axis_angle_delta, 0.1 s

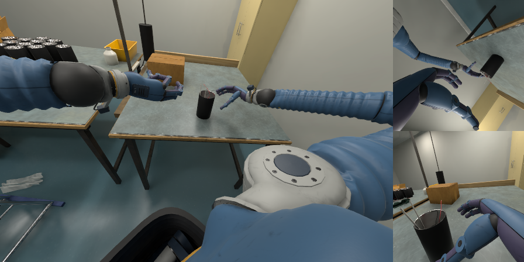R 423 -677 124, 64 51 -57, 70 -70 15, 116, tips 15 -27 138, 23 111 142, 7 111 142, -11 111 138. L 480 -334 300, 51 -86 -7, 84 48 26, 87, tips 15 10 141, 24 -92 142, 6 -92 142, -9 -31 70. Camera 119 -70 504, 41 -58 -70, -74 -66 12

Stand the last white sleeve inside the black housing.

right position: -1.9 -1.5 2.6; rotation: 0.70 -0.58 0.42 0.2; thumb: 0.0 0.0 0.0; index: 0.0 -0.1 0.0; middle: 0.0 -0.1 0.0; ring: 0.0 0.0 0.0
left position: 0.0 0.0 0.0; gripper: 8.7; thumb: 0.0 -0.1 0.0; index: 0.0 0.0 0.0; middle: 0.0 0.0 0.0; ring: 0.0 0.0 0.0
